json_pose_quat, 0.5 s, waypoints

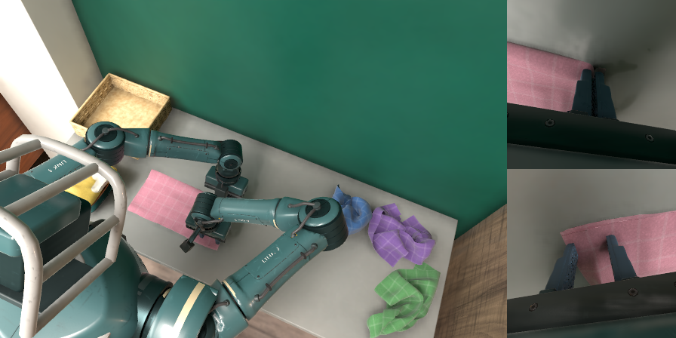R 322 -112 794, 2 0 -100, -2 100 0, 38. L 426 -105 797, -25 -1 -97, 0 -100 1, 3. Base. Camera -15 -329 1911, 46 15 -88, 39 -92 5
{"right": {"position": [0.322, -0.112, 0.794], "rotation": [0.009, -0.012, 1.000, 0.001], "gripper": 0.038}, "left": {"position": [0.426, -0.105, 0.797], "rotation": [0.005, 0.992, 0.001, -0.126], "gripper": 0.003}, "base": [0.000, 0.000, 0.000]}

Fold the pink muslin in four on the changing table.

{"right": {"position": [0.322, -0.108, 0.791], "rotation": [0.009, -0.012, 1.000, 0.000], "gripper": 0.017}, "left": {"gripper": 0.000}}
